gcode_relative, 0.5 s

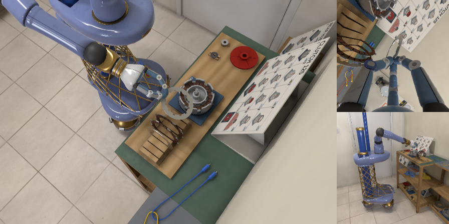R 539 -214 1022, 91 21 -36, 34 14 93, 0, tips 0 -7 146, 7 5 146, -6 5 146. Base. Camera 858 -518 1838, -29 29 -91, 78 63 -5

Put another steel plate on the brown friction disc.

G91 G1 X2.2 Y90.3 Z-43.4 A3.3 B-0.5 C6.8 S13.8
